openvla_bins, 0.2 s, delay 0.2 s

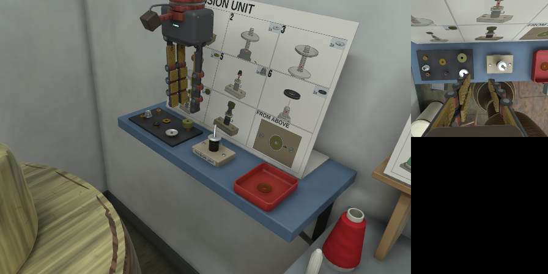R -39 -78 693, -3 85 52, 71 38 -59, 37. Base. Camera 409, 5 -86 -51

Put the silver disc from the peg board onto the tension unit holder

122 144 144 128 128 128 71 128 128 128
